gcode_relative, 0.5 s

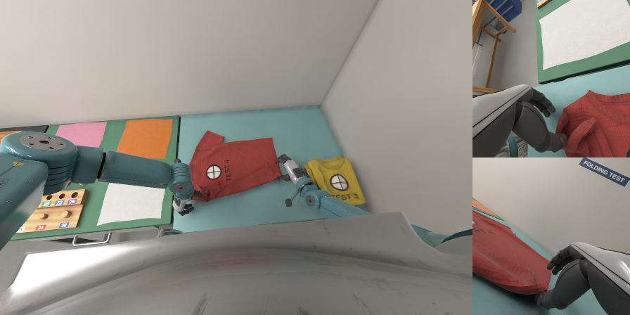R 422 -234 34, 49 24 -83, 84 9 53, 46, tips 15 16 124, 21 77 125, 4 78 125. L 310 135 46, 20 -43 -88, 52 -72 47, 46, tips 15 -16 124, 21 -77 125, 4 -78 125. Base. Head -6 60. Camera 87 -7 749, 50 -5 -87, -10 -99 0

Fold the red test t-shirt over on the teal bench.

T1 G91 G1 X-4.4 Y-18.8 Z41.2 A-1.8 B3.2 C-0.8 S46.3
T2 G91 G1 X-4.7 Y11.3 Z45.8 A3.6 B1.9 C2.8 S46.7
